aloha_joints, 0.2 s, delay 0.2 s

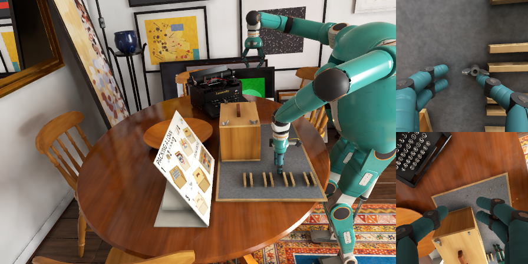R joints 82 75 -51 104 99 -103 -115, 440 -291 336, 0 -1 -100, -96 27 0, 40, tips 0 -29 145, 12 28 146, -12 28 147. L joints 85 61 -108 111 -103 48 154, 376 214 28, -1 -7 -100, 13 99 -7, 40, tips 0 29 146, 12 -28 147, -12 -28 147. Torso joints 481. Base. Camera 567 1273 736, 12 -89 -44, -99 -8 -9
[1.477, 1.065, -1.891, 1.938, -1.797, 0.841, 2.686, 0.32, 0.000, 0.029, 0.146, 0.012, -0.028, 0.147, -0.012, -0.028, 0.147, 1.424, 1.310, -0.893, 1.823, 1.726, -1.806, -2.000, 0.32, 0.000, -0.029, 0.145, 0.012, 0.028, 0.146, -0.012, 0.028, 0.147, 0.481, 0.000, 0.000, 0.000]

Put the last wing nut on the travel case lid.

[1.480, 1.064, -1.894, 1.929, -1.782, 0.840, 2.602, 0.24, 0.000, 0.024, 0.146, 0.012, -0.022, 0.147, -0.012, -0.022, 0.147, 1.424, 1.310, -0.893, 1.823, 1.726, -1.806, -2.000, 0.32, 0.000, -0.029, 0.145, 0.012, 0.028, 0.146, -0.012, 0.028, 0.147, 0.481, 0.000, 0.000, 0.000]
